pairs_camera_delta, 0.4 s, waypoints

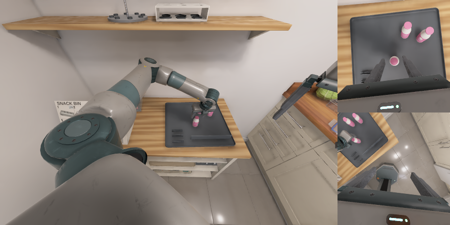R 387 44 316, 0 68 73, 71 52 -48, 128. L 204 25 805, -3 39 92, 100 -6 6, 65. Base. Head 45 47. Camera 718, 0 -68 -73

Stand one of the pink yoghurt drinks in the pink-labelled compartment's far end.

R: position x=+0 y=+0 z=+0 rotation rx=+0.1 ry=+0.0 rz=+0.0 | L: position x=+1 y=+41 z=+42 rotation rx=+0.4 ry=+0.3 rz=+0.4 | base forward=+0 left=+0 turn_left=+0.0 | head pan=-0.2 tilt=-0.1
